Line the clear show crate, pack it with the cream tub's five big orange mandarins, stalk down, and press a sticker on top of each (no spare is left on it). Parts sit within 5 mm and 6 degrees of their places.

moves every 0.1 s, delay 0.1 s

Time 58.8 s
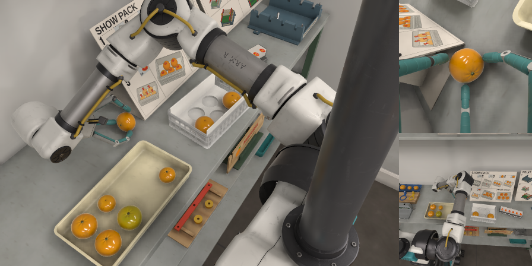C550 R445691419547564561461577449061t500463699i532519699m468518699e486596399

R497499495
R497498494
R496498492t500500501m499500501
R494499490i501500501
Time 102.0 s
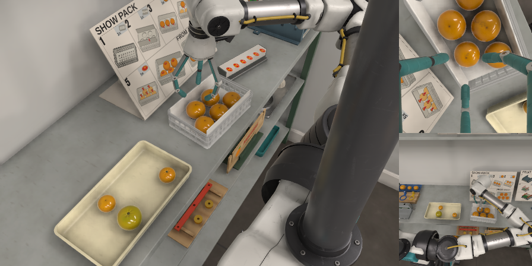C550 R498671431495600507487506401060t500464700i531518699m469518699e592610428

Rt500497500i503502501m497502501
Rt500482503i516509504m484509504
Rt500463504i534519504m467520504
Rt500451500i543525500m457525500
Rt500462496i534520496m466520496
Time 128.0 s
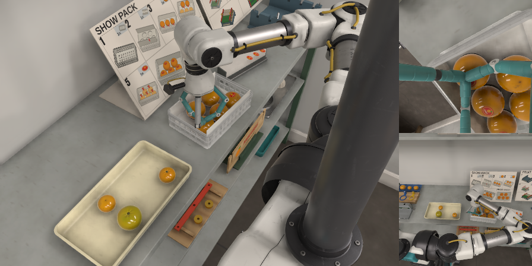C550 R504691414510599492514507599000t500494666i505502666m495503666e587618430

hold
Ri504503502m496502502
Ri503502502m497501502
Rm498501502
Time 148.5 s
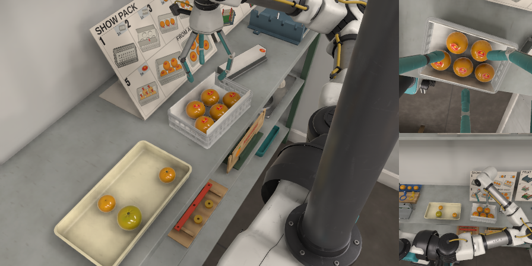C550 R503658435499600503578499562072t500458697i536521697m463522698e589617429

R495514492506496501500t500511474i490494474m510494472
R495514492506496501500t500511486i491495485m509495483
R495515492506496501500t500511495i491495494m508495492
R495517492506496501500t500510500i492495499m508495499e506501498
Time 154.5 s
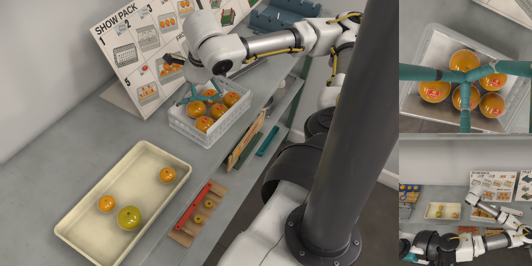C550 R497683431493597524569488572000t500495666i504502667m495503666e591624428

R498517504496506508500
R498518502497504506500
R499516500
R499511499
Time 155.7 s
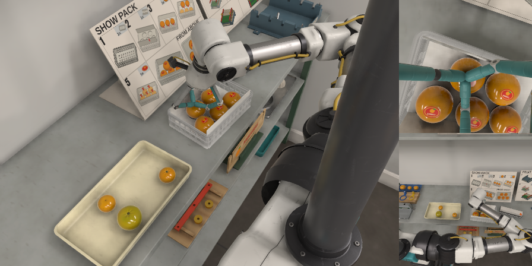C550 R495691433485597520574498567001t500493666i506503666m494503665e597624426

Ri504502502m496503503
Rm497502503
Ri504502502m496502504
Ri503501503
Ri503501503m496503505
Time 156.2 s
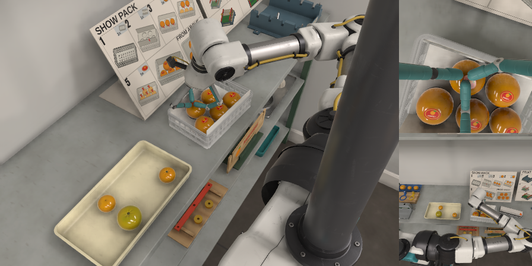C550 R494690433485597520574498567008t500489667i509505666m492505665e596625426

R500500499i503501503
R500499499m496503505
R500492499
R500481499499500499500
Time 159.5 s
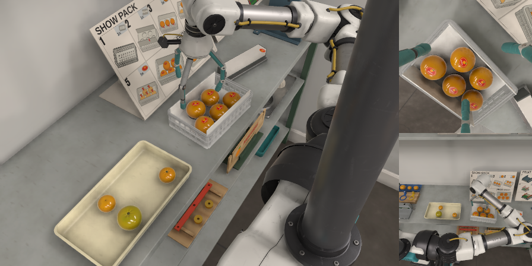C550 R495671432495600507535495594120t500435699i558534699m442534699e588621430

R502500498502470498500t500513500i490494500m511494500
R502500498502470498500t500512500i490494500m510494500
R503500498502470498500t500512500i490494500m510494500
R502500498502470498500t500511500i490494500m510494500
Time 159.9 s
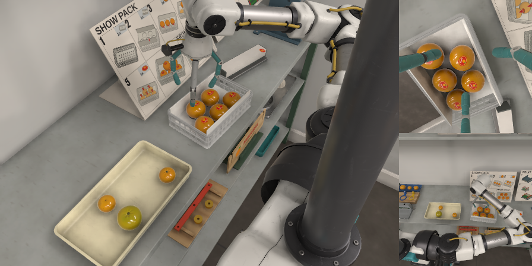C550 R496671432495600507498493600085t500454699i544525699m457525699e589621429

R502500498502470498500t500505500i490494500m510494500
R502500498502470498500t500503500i496498500m504497500
R502500498502471498500t500501500m501500500
R502500498502471498500t500506499i495497499m505497499e505497498
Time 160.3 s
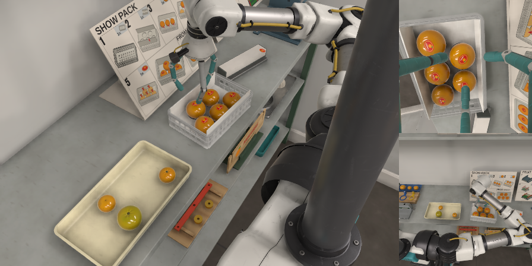C550 R497672432495600507470492595064t500462699i534519700m467519699e589621429

R502500498501470498500t500501500i498499500m502499500
R502500498501471498500t500503500i495497500m505497500
R502500498501475498500t500497501i501500501m499501501
R501500498501480498500
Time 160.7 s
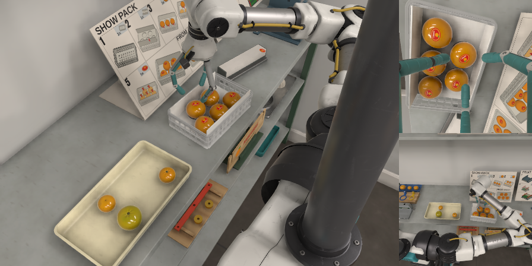C550 R497672432495600507441491580058t500465699i531518699m470518699e590620429

R501499498501487499500i502501500
hold
hold
hold
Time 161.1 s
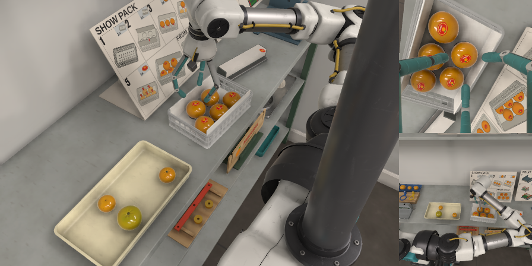C550 R498672432495600507427491568061t500463700i532518700m469518700e591620429

hold
R501506499t500501500i499500500
R501514499500501501500
R502524499500502502500
R501529499500502503500
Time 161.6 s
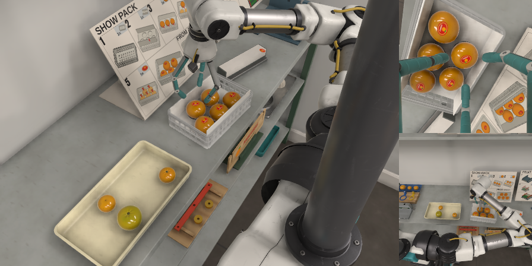C550 R498674432495600507427491568060t500464700i532518700m469518700e591621429

R500530499
R499527499
R499522500
R499516500
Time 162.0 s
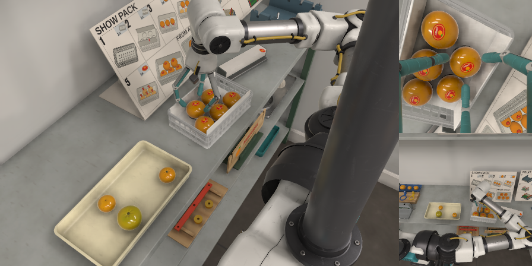C550 R498684432493599507428490569060t500464700i531518700m469519700e594622427

hold
R500504499
hold
Rt500503500i497499500m503498500
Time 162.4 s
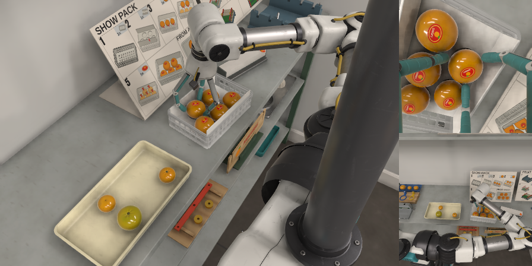C550 R498688432492599507428489569060t500464700i531517699m469519700e595623427

Rt500506500i496498500m505497500
Ri495498500
Rt500506500i500501500m501499500
Rt500505499i493497499m507496498
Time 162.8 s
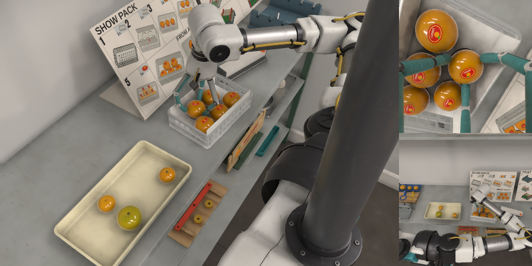C550 R498688432492599507428489569053t500468700i529516700m471517700e595623427

Rt500510497i486493497m514492496
Rt500514496i480489495m520488494
hold
Rm518489495
R500498499500499500500
R500497499500498500500m517490495
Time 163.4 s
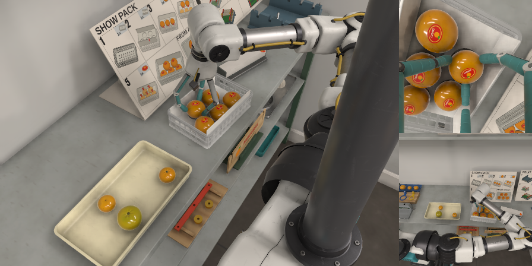C550 R498688432492599507428490569049t500470699i528515700m473516699e595623427

R500496498500493500500
R500496497500488500500
R501497497500484500500
R501499497501483500500
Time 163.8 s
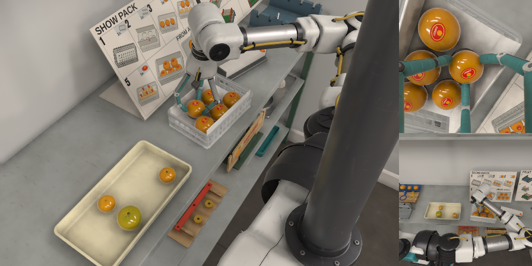C550 R498688432492599506423490563049t500470699i527515700m473516699e595623427

R501500497501487500500
R500501497500492500500t500510498i486492496m514493497
R500500498500496500500t500503499i495497499m505498499
Rt500499500i501500500m499500500
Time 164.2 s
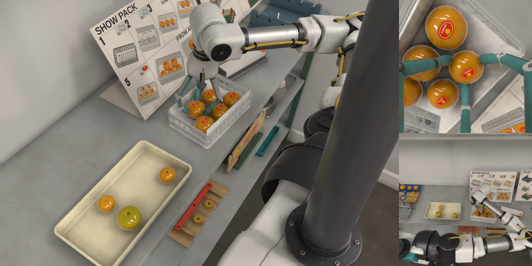C550 R498688431491599505415489552049t500470699i528515700m473516699e596623427

Rt500499500i501501500m499501500
Rt500499500i501501500m498501500
Rt500498500i501501500m498502500
Rt500497500i502501500m497502500
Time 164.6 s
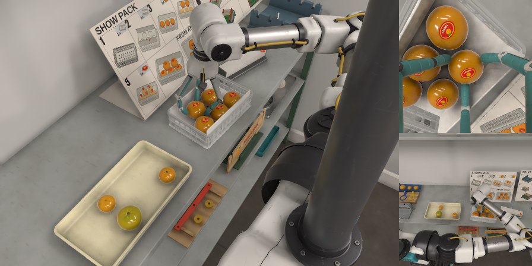C550 R498688431491599505415489551054t500468699i530516700m471516700e596623427

Rt500498500m498503500
R500499499500501500500m497503500
R500499499500507500500
R500499499500513500500m498504500
R499499498500519500500m498503500
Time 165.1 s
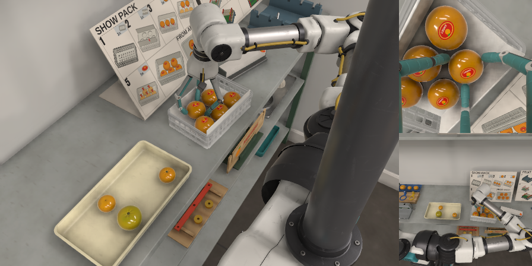C550 R498688432491599506416489554058t500465699i531517700m469518699e596623427

R499499497500520500500m500501500
R500498497500515500500m501498500
R500498498t500499500
hold
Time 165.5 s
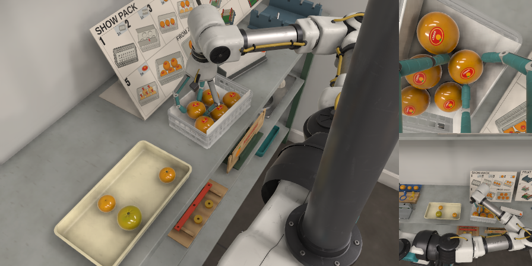C550 R498688431492599507429489569058t500465699i531517700m469518699e595624427

Rt500502500i497499500m502499500
R500499499t500504500i495498500m504497500
Rt500504500i495498500
Rt500499500i499500500m504497500
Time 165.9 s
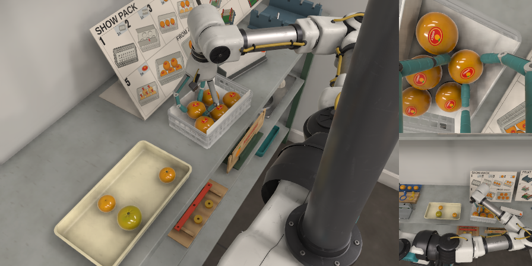C550 R498688431492599507429489570054t500467699i529517700m471517700e595624427

Rt500503500i495497499m505498499
Rt500509498i488493497m511494497
Rt500515496i481489494m517491495
Rm517490495
Rt500513497
hold
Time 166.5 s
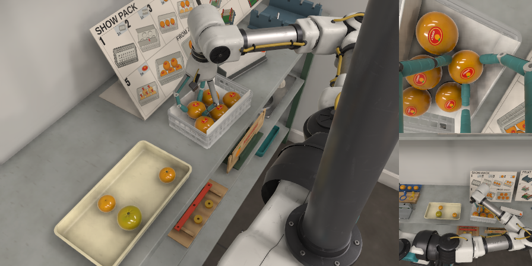C550 R498688432492599507429489570050t500470698i527516699m473516699e595624427

hold
R500498498500498500500
R500497499500494500500
R500497499500487500500
R500497499500482500500
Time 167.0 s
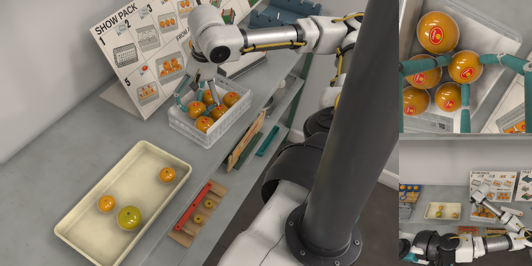C550 R498688432492599507427489568049t500470698i527516699m473516699e595624427

R501499499500482500500
R501500499500485500500t500509499i487492497m513493497
Rt500503499i495497499m504498499
Rt500499500i501500500m499500500
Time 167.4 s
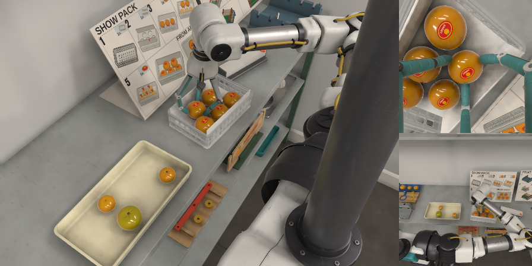C550 R498688432491599505416490553050t500469699i527516699m473516699e596623427

Ri501501500m499501500
Rt500499500i501501500m499501500
Rt500499500i501501500m499501500
R500499499500501500500m499501500
R499499498500506500500
R499499498500513500500m499502500e501498500
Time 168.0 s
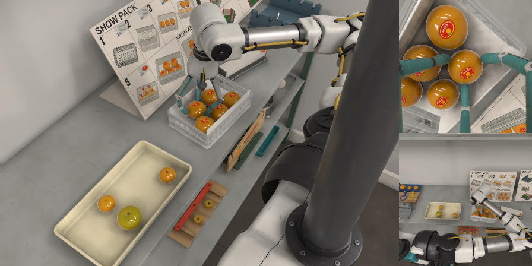C550 R498688432491599505415489551055t500467699i529517699m471516699e596623427

R499499498500518500500
R500498498500520500500m499500500
R500498498500515500500
Ri501500500
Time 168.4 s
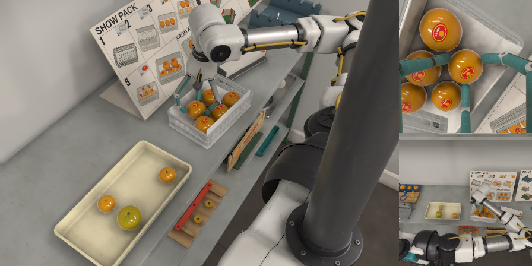C550 R498688432492599507424489564056t500466699i530517699m470518699e595623427

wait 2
Rt500499500
hold
Rt500503501i496498500m504498500
hold
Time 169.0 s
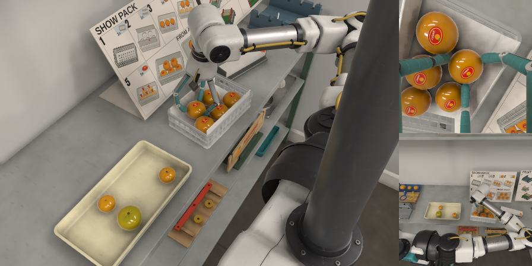C550 R498688432492599507429489570057t500466699i530517699m470517699e595623427

Rt500504500i496498500m504498500
Ri496498499
Rt500508498i489494498m510494498
Rt500513496i483490495m517490495
Rt500513497i482489495m518490495
hold
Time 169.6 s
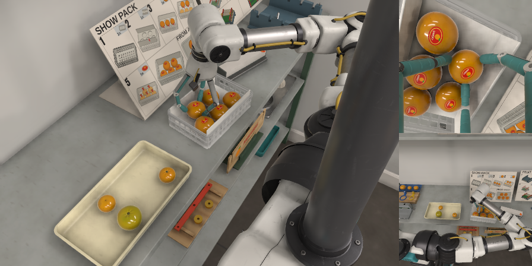C550 R498688431492599507429489570050t500470699i528516699m473516699e595623427

hold
R500498499500498500500
R500498499500493500500i483490495
R501498499500487500500
R501498499501484500500
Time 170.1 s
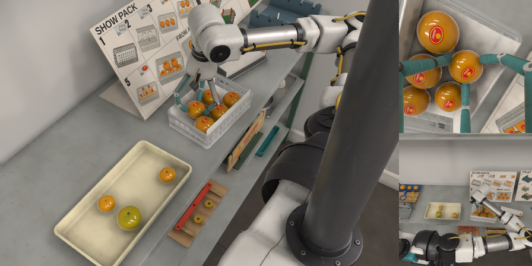C550 R498688432492599507427490567049t500470699i527516699m473515699e595623427

R501499499501486500500
R500499498500491500500
hold
R500499498500498500500t500506499i491495498m508495498
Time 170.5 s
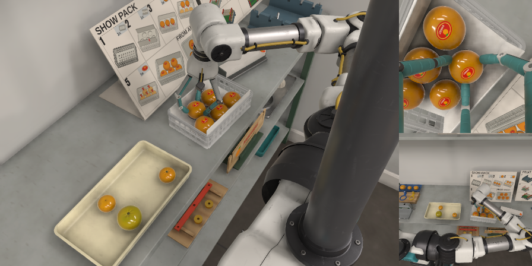C550 R498688432491599506418489556049t500470699i527516699m473515699e596623427

Rt500499500i500500501m501500500
Ri501500500m499501500
Rt500499500i501501500m499501500
Rt500498500i501501499m499501500
Ri501501500m499501500
